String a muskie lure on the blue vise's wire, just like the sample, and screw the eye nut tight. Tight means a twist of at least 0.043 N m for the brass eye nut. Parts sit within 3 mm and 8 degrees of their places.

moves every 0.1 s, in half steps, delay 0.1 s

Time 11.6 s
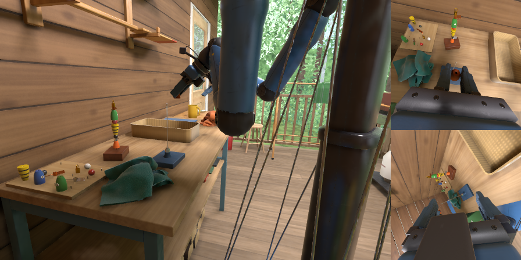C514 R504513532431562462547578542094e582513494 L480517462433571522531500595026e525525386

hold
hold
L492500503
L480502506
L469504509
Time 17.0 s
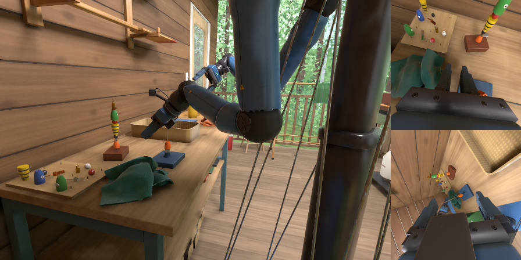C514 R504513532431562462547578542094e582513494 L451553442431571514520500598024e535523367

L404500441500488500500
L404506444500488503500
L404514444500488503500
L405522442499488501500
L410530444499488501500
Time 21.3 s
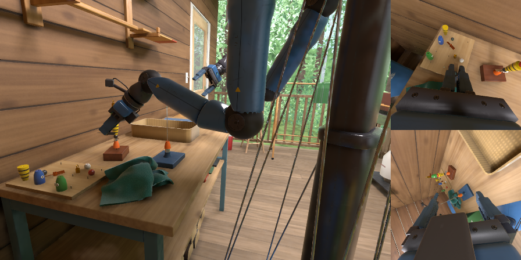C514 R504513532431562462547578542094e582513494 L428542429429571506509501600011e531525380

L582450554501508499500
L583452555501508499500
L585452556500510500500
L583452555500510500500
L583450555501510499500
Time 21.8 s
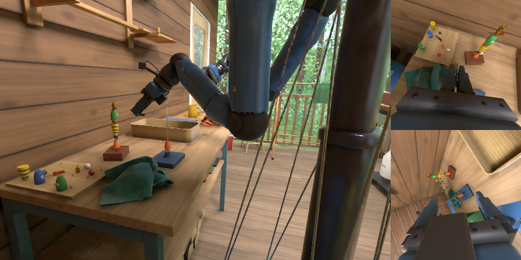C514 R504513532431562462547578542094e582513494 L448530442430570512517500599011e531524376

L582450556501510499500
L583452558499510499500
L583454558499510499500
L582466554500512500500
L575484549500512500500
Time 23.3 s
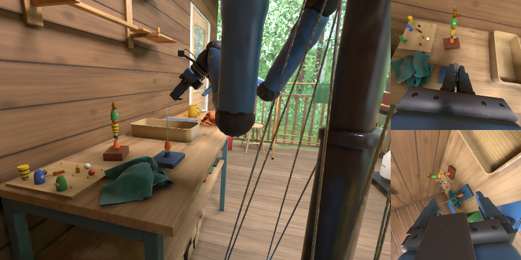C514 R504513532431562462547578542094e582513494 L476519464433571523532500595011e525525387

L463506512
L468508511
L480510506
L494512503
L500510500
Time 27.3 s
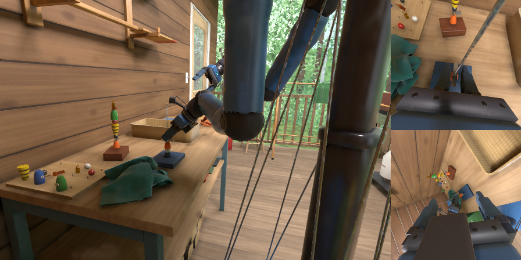C514 R504513532431562462547578542094e582513494 L470562466433571523532500595026e527524374

L555468469500498500500
L501474462500494500500
L434486459500490500500
L402494461500490500500
L395496462500492500503
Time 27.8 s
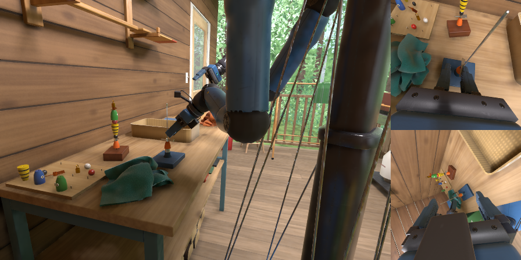C514 R504512532431562462547578542094e582513494 L472555457432571520529500596026e529524368

L393494464500490500500
L395494465499490501500
L396494467499490501500
L396496464499490501500
L395494462501492501500
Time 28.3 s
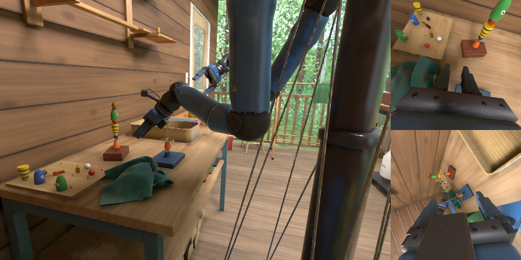C514 R504513532431562462547578542094e582513494 L443554448431571514520500598029e531524376

L393494464501492501500
L395496465499490501500
L396496464499490501500
L396498464500490500500
L395502465500490500500
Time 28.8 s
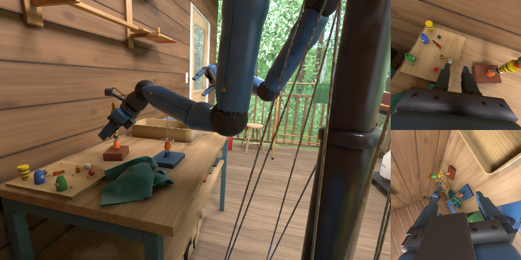C514 R504513532431562462547578542094e582513494 L414553438430571508512500599029e520525388

L396510464499490501500
L397518465499492501500
L399528467500492500500
L403536468501492501500
L412540471501492501500
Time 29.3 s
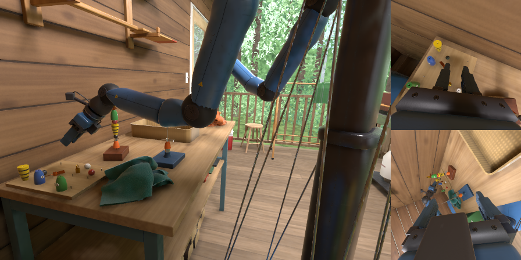C514 R504513532431562462547578542094e582513494 L383559428430571502503500600029e496519396

L423540473500492500500
L444532480
L467520488500498500500
L484508496
hold
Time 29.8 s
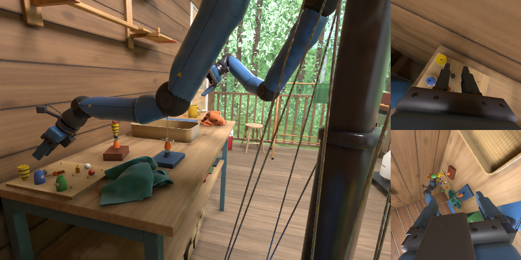C514 R504513532431562462547578542094e582513494 L368567423430571499498500600029e484514398

hold
hold
L500514500
L500530500
L500548500
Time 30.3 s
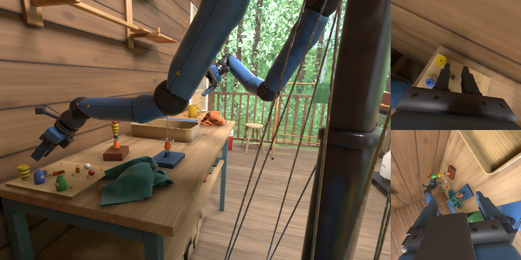C514 R504513532431562462547578542094e582513494 L367568423430571499498500600029e483513398

L500558500
L503550500
L503530500
L503514500
hold
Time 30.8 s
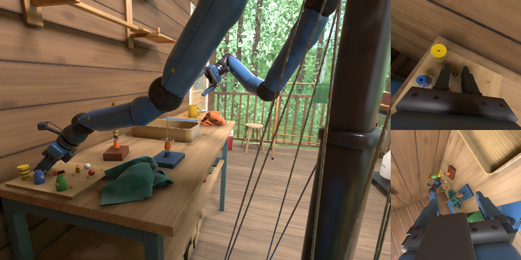C514 R504513532431562462547578542094e582513494 L368581423430571499498500600029e480511399

hold
hold
L500500500500500500480
hold
hold
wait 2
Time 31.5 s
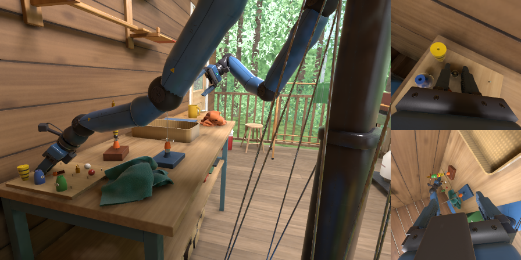C514 R504513532431562462547578542094e582513494 L368582423430571499498500600021e480511399

hold
hold
hold
L500486500
L500468500
L501440499
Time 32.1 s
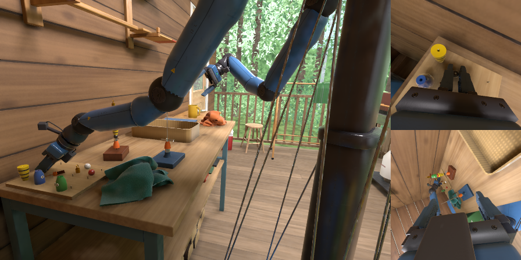C514 R504513532431562462547578542094e582513494 L367579423429571499498500600017e480511399

L507418501
L529412511499502501500
L553418520499504501500
L571426527500506500500
L583436529500508500500
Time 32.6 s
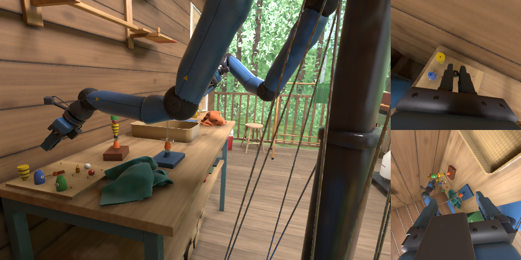C514 R504513532431562462547578542094e582513494 L378556426429571501501500600017e494518396

L591446532500508500500
L593452534500506500500
L594458532500508500500
L597462532500508500500
L598464533500508500500
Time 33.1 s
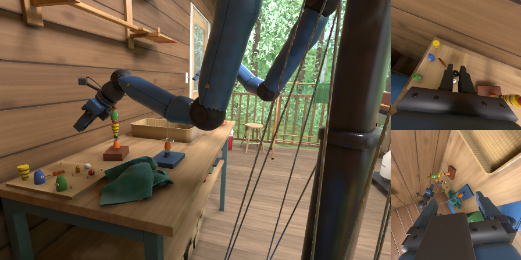C514 R504513532431562462547578542094e582513494 L404543435429570506508500600017e511523392

L600468532499508499500
L600468532500508497500
L601468533501506499500
L600468532500506500500
L600470532500508500500
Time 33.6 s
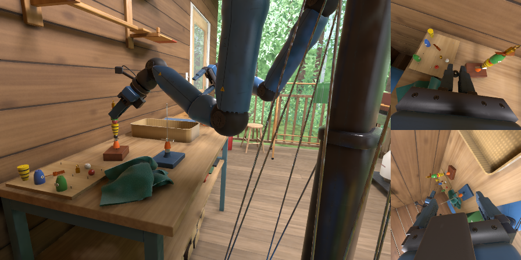C514 R504513532431562462547578542094e582513494 L429534443430570510514500599017e522525387

L598470533500508500500
L600468535500508500500
L600468535500508497500
L600468532500508497500
L600468532500508500500
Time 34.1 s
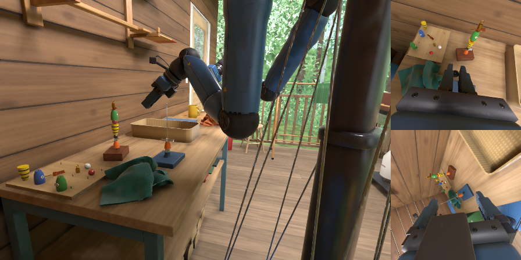C514 R504513532431562462547578542094e582513494 L459524452431571516523500597017e527525381

L597470535500508500500
L581472542500510500500
L559478548500512500500
L521492539500508497500
L489502523500504497500
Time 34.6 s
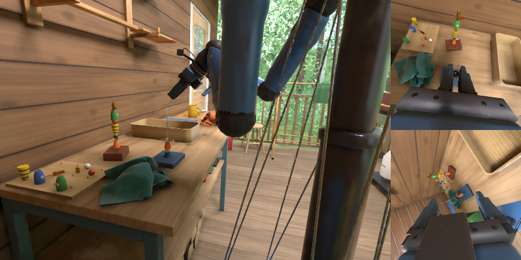C514 R504512532431562462547578542094e582513494 L477518462432570522531500595017e525525385

L483504509500502500500
hold
hold
hold
hold
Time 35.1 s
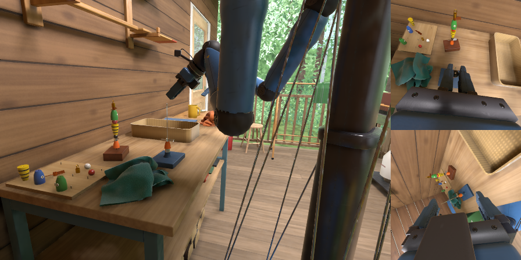C514 R504512532431562462547578542094e582513494 L475519464433571522532500595017e525525387

hold
L490502504
L480506506
L476510508
L478512509
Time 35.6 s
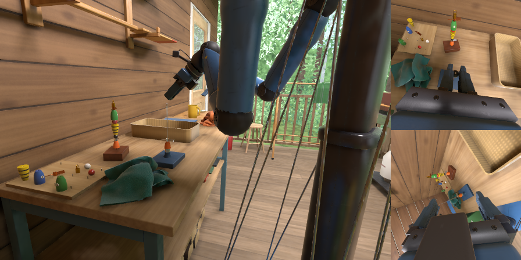C514 R504513532431562462547578542094e582513494 L472520465433571522532500595017e525525388

L486512506
L496510501
L500508500
L501510499
L501510499
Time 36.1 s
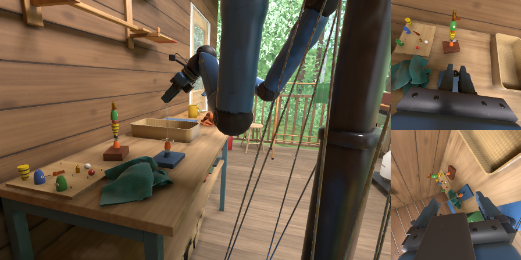C514 R504513532431562462547578542094e582513494 L469523466433571522532500595017e524525388

L500508500
L500504500
hold
hold
L500512500
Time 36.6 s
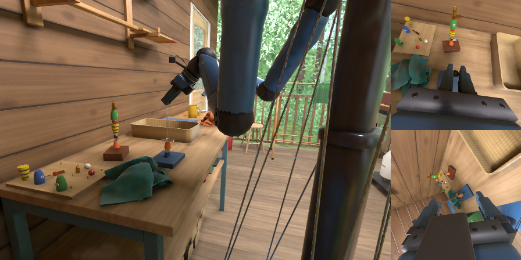C514 R504513532431562462547578542094e582513494 L469524466433571522532500595017e525525387

L500528500
L500546500
L501560499
L501566499
L500568500
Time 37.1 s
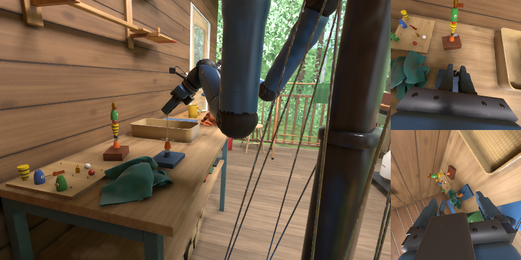C514 R504513532431562462547578542094e582513494 L469538466433571522531500595017e526525380

L500568500
L501568499
L501562499
L500556500
L500540500
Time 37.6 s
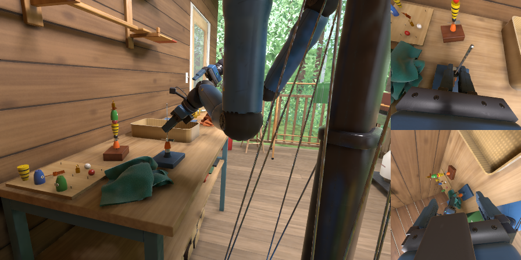C514 R504513532431562462547578542094e582513494 L469554466433570522532500595017e527525376

L501524499
L501510499500502500500
hold
hold
L500500500500500500515
hold
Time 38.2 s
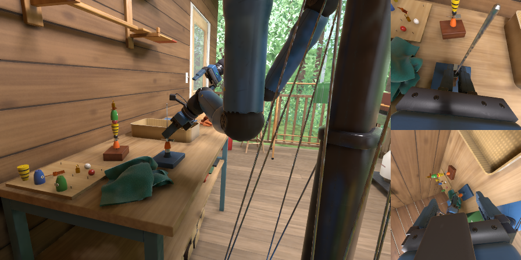C514 R504513532431562462547578542094e582513494 L469559466433570523532500595017e527524375

hold
L500498500
hold
hold
hold
L513494496
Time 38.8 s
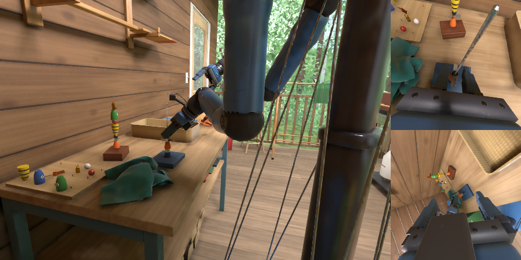C514 R504513532431562462547578542094e582513494 L469559466433570523532500595032e527524375

L527488490
L549476481
L555468469500498500500
L502476460500494500500
L437488453500490500500
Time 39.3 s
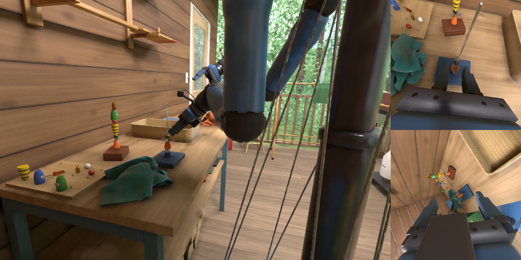C514 R504513532431562462547578542094e582513494 L479554462433570523532500595032e527524370

L403496454500488500500
L397500457500488500509
L397500460500490500500
L397498460500490500500
L397496460500490500500
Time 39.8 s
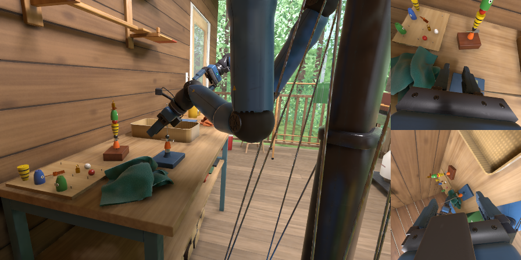C514 R504513532431562462547578542094e582513494 L455553450431571516523500597032e532524370

L399498458499490501500
L399498458500488503500
L397500460501488501500
L396500461500490500500
L397498460499490501500
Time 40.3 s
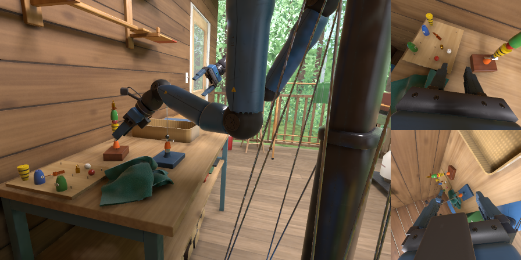C514 R504512532431562462547578542094e582513494 L427553439430571509513499599041e528525382

L397498460499490501500
L397498460500490500500
L396500458500488500500
L399506458500488500500
L400514460500490500500
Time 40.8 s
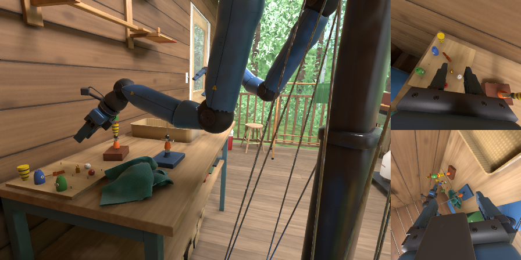C514 R504513532431562462547578542094e582513494 L399553428430571502503500600041e511523391

L400522460499490501500
L402530461499490501500
L407536464500490500500
L413540466501492501500
L424540469501492501500
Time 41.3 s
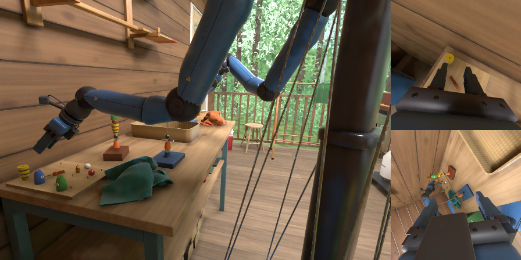C514 R504513532431562462547578542094e582513494 L372560417430571495494500600041e489517395

L447530477500494500500
L469518489
L486508495
hold
hold
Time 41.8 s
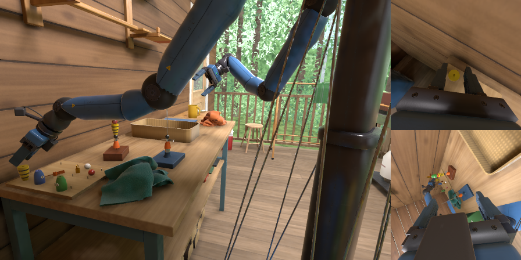C514 R504513532431562462547578542094e582513494 L359567412430571493489500599041e476509397

hold
L500508500
L499518501
L499528501
L500534500
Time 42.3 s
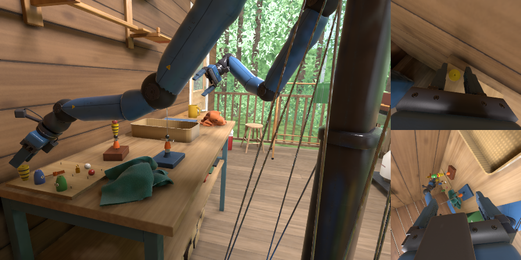C514 R504513532431562462547578542094e582513494 L359569412430571493489500599041e475509397

L501528499
L501516499
hold
hold
L501500501
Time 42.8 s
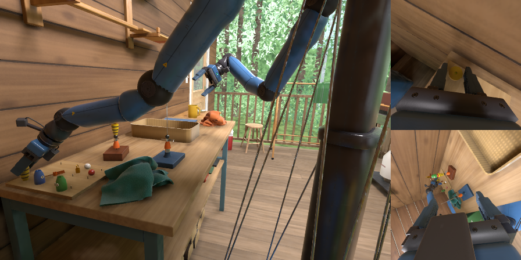C514 R504513532431562462547578542094e582513494 L359575412430571493489500599041e473507397

hold
L500500500500498500479
hold
L500500500500500500500
hold
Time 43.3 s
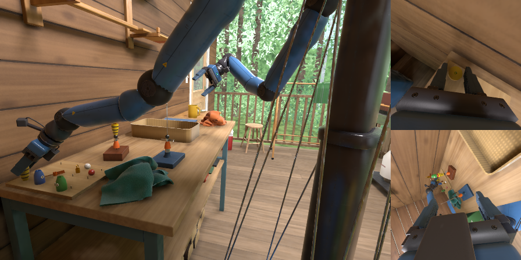C514 R504513532431562462547578542094e582513494 L359575412430571492489500599041e473507397

hold
hold
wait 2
L500486500500500500490
L500468500
L501442499
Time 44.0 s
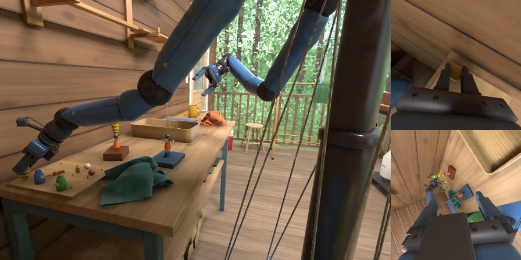C514 R504513532431562462547578542094e582513494 L359575412430571492489500599027e474508397

L506422500
L524414509500502500500
L547418520500506500500
L567428528500508500500
L577438535500508500500
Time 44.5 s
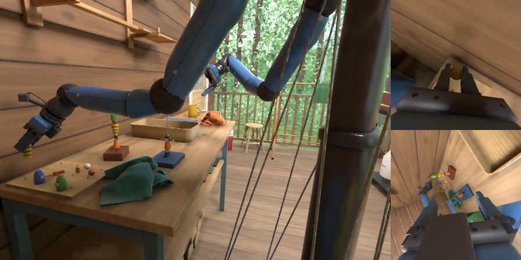C514 R504513532431562462547578542094e582513494 L364555414430571494491500600027e483513396

L584446537499508501500
L588452538499508501500
L590460539499510499500
L591466541500510497500
L591470541500510500500
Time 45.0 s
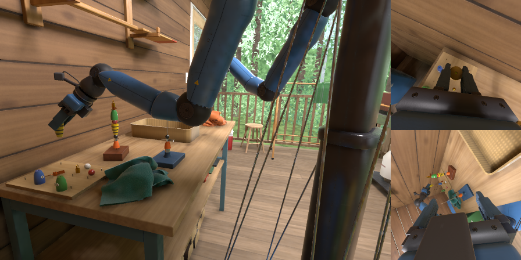C514 R504513532431562462547578542094e582513494 L388540424429570499499500600027e500521394

L594472541500510500500
L596472542500510500500
L594472541500510500500
L594474541501510499500
L594474541501510499500
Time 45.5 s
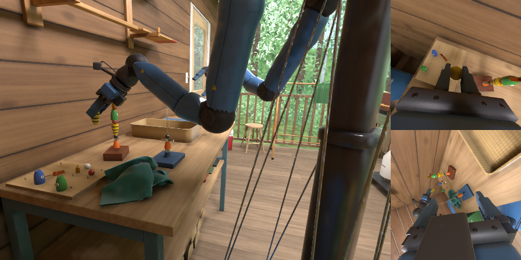C514 R504513532431562462547578542094e582513494 L414532435429570506509500600027e515524390

L596474542499510499500
L596474542499510499500
L594474541500510500500
L593474542500510500500
L594472543500510500500
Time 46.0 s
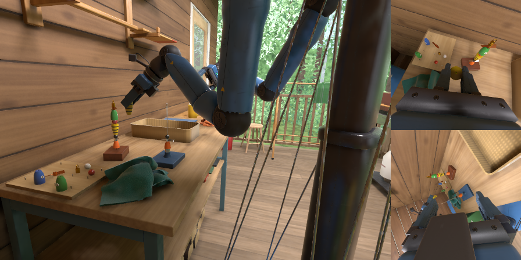C514 R504513532431562462547578542094e582513494 L440524446430570513518500598027e524525385

L596472542501510499500
L596474542501510499500
L593474542500510500500
L587476539499510499500
L578478534499508499500
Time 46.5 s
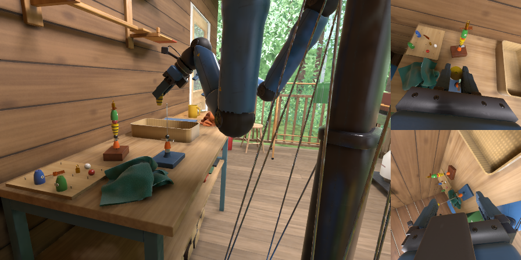C514 R504513532431562462547578542094e582513494 L466517457431570519527500596027e525525385

L557484527500506500500
L536490518
L517494508
L506498503
hold
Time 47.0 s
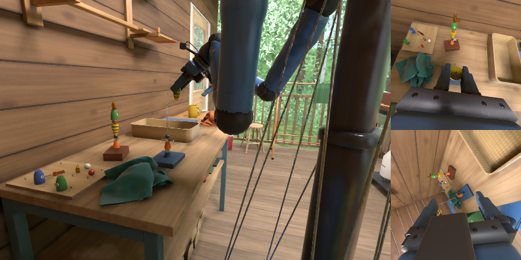C514 R504513532431562462547578542094e582513494 L479513462433570522532500595027e525525390

hold
L489502503
L479502507
L471504510
L465506511501502499500
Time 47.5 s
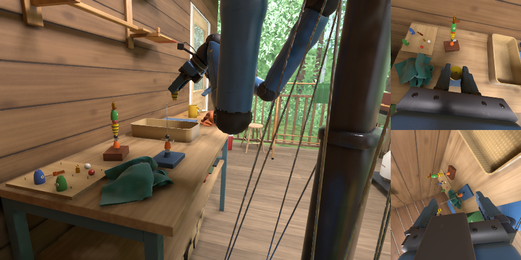C514 R504513532431562462547578542094e582513494 L475514464433571522532500595027e524525391

L465506511
L472508509
L483510506
L494512503
L500510500
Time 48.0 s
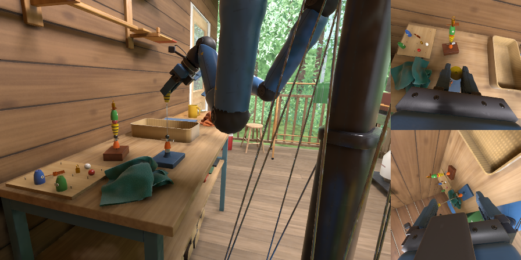C514 R504513532431562462547578542094e582513494 L469516466433571523532500595027e523524392

L501508499
L501508499
L500508500
L500506500
hold
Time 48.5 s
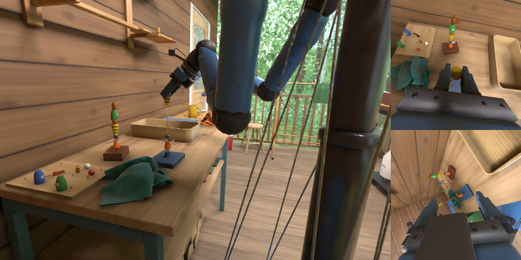C514 R504513532431562462547578542094e582513494 L469518466433571523532500595027e524525390

hold
hold
L500510500
L500524500
L500540497
L501552499
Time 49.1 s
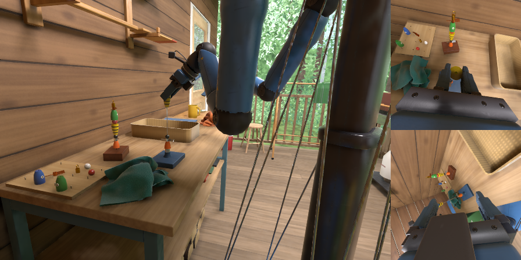C514 R504513532431562462547578542094e582513494 L469521466433571523532500595027e524525389

L500560500
L500562500
L500562500
L501560499500500500500
L500554500
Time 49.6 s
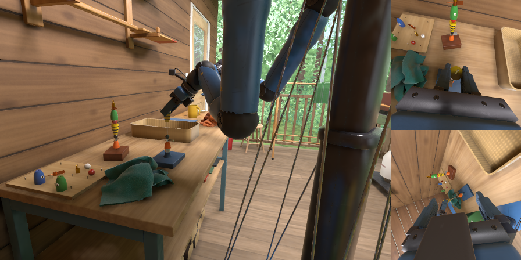C514 R504512532431562462547578542094e582513494 L469538466433571523532500595027e526525380

L500548500
L501534499
L501520499
L500510500
hold
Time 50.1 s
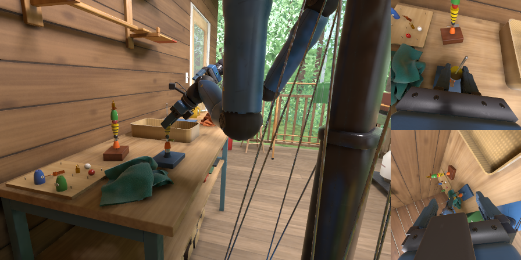C514 R504513532431562462547578542094e582513494 L469549466433571523532500595027e527525377

hold
hold
L500498500500500500517
hold
hold
hold
